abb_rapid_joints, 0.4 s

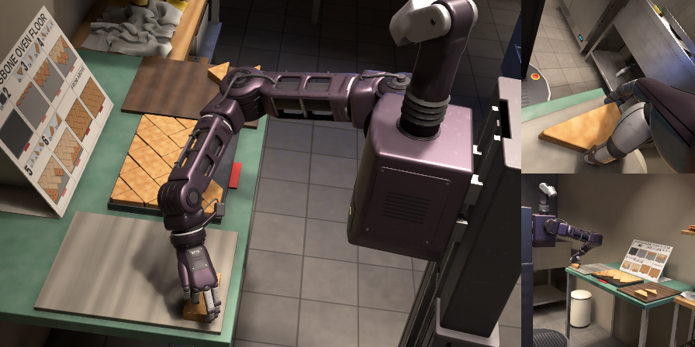R joints 76 15 -104 94 108 -51 -61, 356 96 836, 0 0 -100, -61 79 0, 69, tips 12 -1 105, 20 78 106, 5 83 105, -9 34 53, -18 33 48. Torso joints 663. Base. Camera 158 907 1876, 11 -75 -65, -97 -21 8
MoveAbsJ [76.3,15.0,-104.0,94.1,107.9,-50.8,-60.8], vmax, fine, tool0;
g_MoveTo 68.6;
Set_thumb [12.5,-1.0,104.7];
Set_index [20.3,77.7,105.8];
Set_middle [4.9,82.7,105.0];
Set_ring [-8.5,34.2,53.4];
Set_little [-18.2,33.1,48.2];
Set_torso [662.6];
Set_base [0.0,0.0,0.0];

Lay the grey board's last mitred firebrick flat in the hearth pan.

MoveAbsJ [81.7,16.7,-103.2,98.9,110.1,-51.4,-56.0], vmax, fine, tool0;
g_MoveTo 53.0;
Set_thumb [13.2,18.5,105.0];
Set_index [19.2,70.5,106.4];
Set_middle [5.7,69.8,105.0];
Set_ring [-8.5,34.2,50.4];
Set_little [-17.6,33.3,45.2];
Set_base [0.0,0.1,0.0];
